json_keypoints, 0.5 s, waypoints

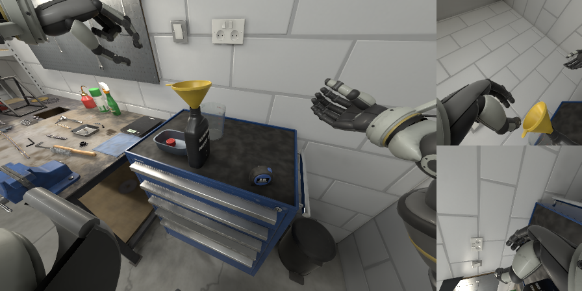R 562 -61 1272, 38 85 37, 82 -12 -56, 45, tips 13 11 104, 18 68 105, 3 68 105, -11 68 102, -23 70 91. L 428 322 1337, 63 -30 -72, -64 33 -70, 26, tips 13 -20 104, 20 -59 105, 5 -59 105, -8 -34 55, -18 -33 50. Camera 180 33 1370, 73 30 -62, 38 -93 0
{"right": {"points": [516.6, -162.6, 1227.3, 535.0, -56.8, 1290.0, 588.5, -64.6, 1253.7], "thumb": [12.9, 10.5, 104.1], "index": [17.7, 68.1, 105.2], "middle": [3.0, 68.3, 104.8], "ring": [-10.9, 68.0, 102.1], "little": [-23.5, 69.8, 91.4]}, "left": {"points": [352.6, 357.7, 1423.3, 413.6, 329.8, 1321.2, 443.1, 314.4, 1353.4], "thumb": [13.0, -19.9, 104.1], "index": [20.1, -58.7, 105.1], "middle": [5.1, -58.9, 105.4], "ring": [-8.5, -33.7, 55.3], "little": [-17.9, -32.5, 49.8]}}

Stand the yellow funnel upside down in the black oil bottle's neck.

{"done": true}
